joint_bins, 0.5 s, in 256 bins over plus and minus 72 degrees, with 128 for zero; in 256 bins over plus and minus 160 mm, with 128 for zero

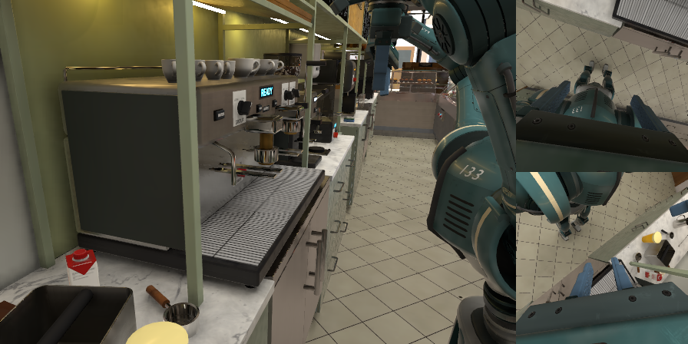R joints 7 131 30 96 -12 101 -123, 278 -245 496, -4 49 -87, 38 81 44, 34. L joints 153 9 -97 72 -30 111 -109, 289 3 519, 0 0 -100, 0 -100 0, 110. Torso joints 507. Camera 297 738 550, 28 -91 -29, -95 -30 1

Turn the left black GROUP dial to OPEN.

136 107 111 140 137 97 156 79 128 128 128 128 128 128 128 255 128
